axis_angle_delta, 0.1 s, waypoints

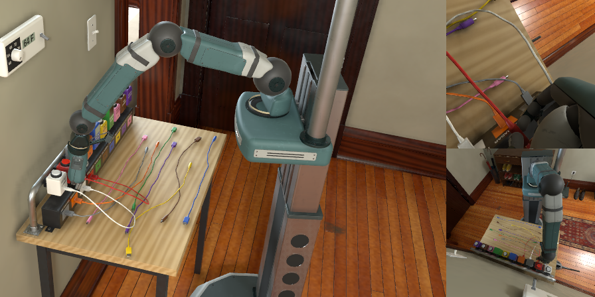R 652 50 124, 13 -58 -80, 10 81 -57, 0, tips 19 35 106, 19 56 108, 7 45 62. Base. Camera 364 1462 1216, -10 -83 -55, -99 4 11

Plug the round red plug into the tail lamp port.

position: 0.5 0.2 0.3; rotation: -0.28 -0.96 -0.01 0.1; thumb: -0.1 0.6 -0.3; index: 0.1 -0.6 -0.4; middle: 0.0 0.0 0.0
base: 0.0 0.0 -0.1
